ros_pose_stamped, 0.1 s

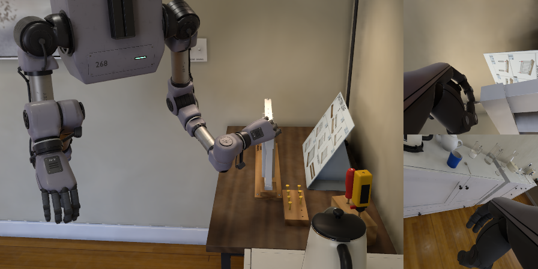R 369 -288 306, -13 -5 -99, 99 -1 -13, 44, tips 15 17 124, 23 76 125, 5 77 126, -13 77 121, -34 76 109. L 173 493 262, -59 80 -11, -72 -58 -39, 0, tips 16 -39 108, 21 -50 109, 5 -43 68, -11 -41 61, -27 -39 55. Base. Camera 1323 -488 853, -79 48 -37, 53 85 -3
right_pose: {position: {x: 0.3692, y: -0.2884, z: 0.3061}, orientation: {x: -0.706, y: -0.705, z: 0.063, w: 0.028}}
right_gripper: {position: 0.0443}
right_thumb: {thumb_x: 0.0154, thumb_y: 0.0174, thumb_z: 0.1241}
right_index: {index_x: 0.0231, index_y: 0.0763, index_z: 0.1253}
right_middle: {middle_x: 0.0050, middle_y: 0.0770, middle_z: 0.1256}
right_ring: {ring_x: -0.0135, ring_y: 0.0768, ring_z: 0.1213}
right_little: {little_x: -0.0342, little_y: 0.0763, little_z: 0.1089}
left_pose: {position: {x: 0.1728, y: 0.4926, z: 0.2620}, orientation: {x: -0.718, y: 0.197, z: 0.522, w: 0.416}}
left_gripper: {position: 0.0000}
left_thumb: {thumb_x: 0.0156, thumb_y: -0.0387, thumb_z: 0.1076}
left_index: {index_x: 0.0212, index_y: -0.0505, index_z: 0.1091}
left_middle: {middle_x: 0.0050, middle_y: -0.0435, middle_z: 0.0680}
left_ring: {ring_x: -0.0115, ring_y: -0.0410, ring_z: 0.0606}
left_little: {little_x: -0.0273, little_y: -0.0386, little_z: 0.0548}
base: {forward: 0.0000, left: 0.0000, turn_left: 0.000}

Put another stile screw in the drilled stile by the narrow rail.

right_gripper: {position: 0.0440}
right_thumb: {thumb_x: 0.0154, thumb_y: 0.0172, thumb_z: 0.1241}
right_index: {index_x: 0.0234, index_y: 0.0767, index_z: 0.1253}
right_middle: {middle_x: 0.0050, middle_y: 0.0776, middle_z: 0.1256}
right_ring: {ring_x: -0.0137, ring_y: 0.0768, ring_z: 0.1212}
right_little: {little_x: -0.0340, little_y: 0.0756, little_z: 0.1089}
left_pose: {position: {x: 0.1736, y: 0.4920, z: 0.2606}, orientation: {x: -0.717, y: 0.197, z: 0.523, w: 0.416}}
left_gripper: {position: 0.0004}
left_thumb: {thumb_x: 0.0166, thumb_y: -0.0412, thumb_z: 0.1067}
left_index: {index_x: 0.0212, index_y: -0.0477, index_z: 0.1074}
left_middle: {middle_x: 0.0050, middle_y: -0.0435, middle_z: 0.0682}
left_ring: {ring_x: -0.0114, ring_y: -0.0411, ring_z: 0.0606}
left_little: {little_x: -0.0271, little_y: -0.0387, little_z: 0.0547}
base: {forward: -0.0001, left: -0.0001, turn_left: 0.000}
